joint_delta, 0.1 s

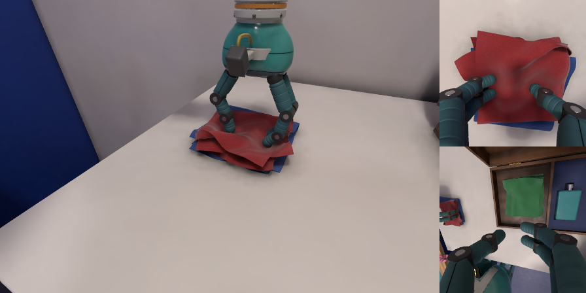R joints 115 79 -101 87 128 -78 115, 492 -292 229, 1 30 -95, -1 -95 -30, 22, tips 0 -20 146, 12 19 146, -12 20 147. L joints 90 49 -85 96 91 -75 -25, 465 120 22, -1 -1 -100, 2 100 -1, 49, tips 0 34 146, 12 -33 147, -12 -33 147. Torso joints 481. Base. Head 26 35. Camera 187 38 193, 73 36 -58, 44 -90 0

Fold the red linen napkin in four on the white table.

R500500500500500500500499t500500500i500500500m500500500 L498498499500497502502502t500500500i500500500m500500500 B500500500
